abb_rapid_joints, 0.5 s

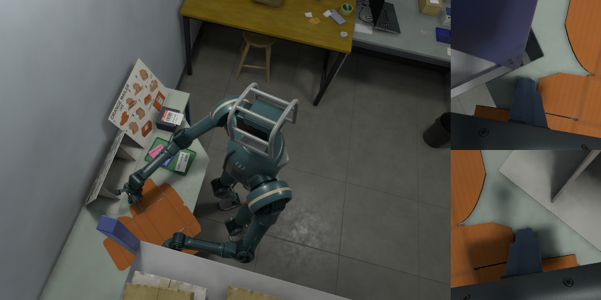R joints 46 8 -44 51 29 -63 11, 627 -116 15, 37 9 -93, 29 -96 3, 0. L joints 23 24 -34 88 14 -81 49, 516 233 15, 35 15 -92, 31 -95 -3, 0. Torso joints 461. Base. Camera 408 484 1671, -20 -39 -90, -94 34 5
T_ROB_R: MoveAbsJ [45.7,8.0,-44.4,51.1,29.3,-63.4,11.3], vmax, fine, tool0;
T_ROB_R: g_MoveTo 0.0;
T_ROB_L: MoveAbsJ [23.1,23.9,-34.1,88.2,14.1,-81.4,48.5], vmax, fine, tool0;
T_ROB_L: g_MoveTo 0.0;
Set_torso [460.9];
Set_base [0.0,0.0,0.0];

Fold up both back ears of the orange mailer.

T_ROB_R: MoveAbsJ [45.3,7.2,-44.7,52.3,28.4,-64.2,13.2], vmax, fine, tool0;
T_ROB_L: MoveAbsJ [24.2,22.2,-34.8,87.6,13.2,-82.5,49.0], vmax, fine, tool0;
T_ROB_L: g_MoveTo 1.0;
Set_base [-0.1,0.0,0.0];
